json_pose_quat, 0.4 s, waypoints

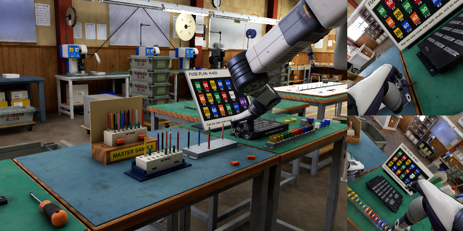R 356 -472 321, 0 0 -100, 100 0 0, 96, tips 15 -12 123, 21 106 124, 4 106 125, -13 107 122, -28 104 102. L 487 -202 24, 6 -1 -100, -99 15 -6, 0, tips 17 -36 105, 20 -52 107, 7 -44 64, -9 -41 57, -21 -41 52. Base. Camera -24 963 372, 58 -79 -20, -80 -59 2
{"right": {"position": [0.356, -0.472, 0.321], "rotation": [0.000, 0.707, 0.707, 0.000], "gripper": 0.096, "thumb": [0.015, -0.012, 0.123], "index": [0.021, 0.106, 0.124], "middle": [0.004, 0.106, 0.125], "ring": [-0.013, 0.107, 0.122], "little": [-0.028, 0.104, 0.102]}, "left": {"position": [0.487, -0.202, 0.024], "rotation": [0.019, -0.650, 0.759, -0.023], "gripper": 0.000, "thumb": [0.017, -0.036, 0.105], "index": [0.020, -0.052, 0.107], "middle": [0.007, -0.044, 0.064], "ring": [-0.009, -0.041, 0.057], "little": [-0.021, -0.041, 0.052]}, "base": [0.000, 0.000, 0.000]}

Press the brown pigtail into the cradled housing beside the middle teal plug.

{"right": {"position": [0.356, -0.471, 0.322]}, "left": {"position": [0.492, -0.161, 0.026], "rotation": [0.019, -0.618, 0.786, -0.025], "thumb": [0.018, -0.040, 0.104], "index": [0.020, -0.048, 0.105], "middle": [0.007, -0.045, 0.063], "ring": [-0.010, -0.043, 0.056], "little": [-0.021, -0.042, 0.051]}}
